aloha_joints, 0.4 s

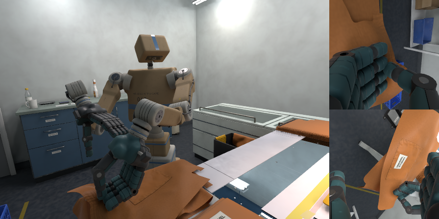R joints 44 14 105 49 -113 -47, 583 -76 921, 23 52 -82, 1 84 54, 156, tips 0 -96 181, 43 93 184, 14 93 184, -14 93 184, -43 93 184. L joints 65 10 50 -148 75 -35, 822 64 867, 46 -40 -79, 51 -61 61, 0, tips 0 12 178, 43 -4 183, 14 -4 183, -14 -4 183, -43 -4 183. Torso joints 401. Camera 1224 328 1202, -96 -20 -21, -19 98 -5
[1.129, 0.173, 0.875, -2.581, 1.309, -0.618, 0.00, 0.000, 0.012, 0.178, 0.043, -0.004, 0.183, 0.014, -0.004, 0.183, -0.014, -0.004, 0.183, -0.043, -0.004, 0.183, 0.765, 0.240, 1.834, 0.861, -1.971, -0.819, 1.00, 0.000, -0.096, 0.181, 0.043, 0.093, 0.184, 0.014, 0.093, 0.184, -0.014, 0.093, 0.184, -0.043, 0.093, 0.184, 0.401]

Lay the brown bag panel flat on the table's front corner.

[1.129, 0.173, 0.874, -2.581, 1.308, -0.618, 0.12, 0.000, 0.031, 0.179, 0.043, -0.026, 0.183, 0.014, -0.029, 0.184, -0.014, -0.029, 0.184, -0.043, -0.026, 0.183, 0.765, 0.240, 1.833, 0.861, -1.971, -0.819, 1.00, 0.000, -0.096, 0.181, 0.043, 0.093, 0.184, 0.014, 0.093, 0.184, -0.014, 0.093, 0.184, -0.043, 0.093, 0.184, 0.401]
